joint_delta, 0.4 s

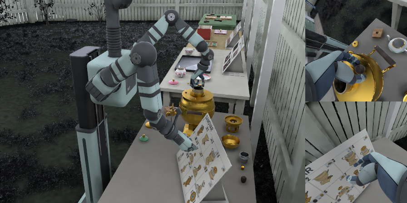R joints 135 16 -11 133 -30 37 38, 474 -189 932, 36 73 -58, 70 -62 -35, 20, tips 12 17 104, 13 62 105, 5 37 62, -8 33 56. L joints 145 20 -1 101 30 -56 157, 432 350 976, 33 6 -94, 93 16 34, 33, tips 13 -16 104, 20 -62 105, 5 -62 105, -8 -34 55. Torso joints 730. Base. Camera 570 -1180 1611, -24 87 -44, 96 27 0

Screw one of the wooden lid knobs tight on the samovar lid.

R500500500500500500500499t500500500i500500500m500500499r500500500 L499487494499494499469486t500492500i500505500m500507500r500500500 B500500500
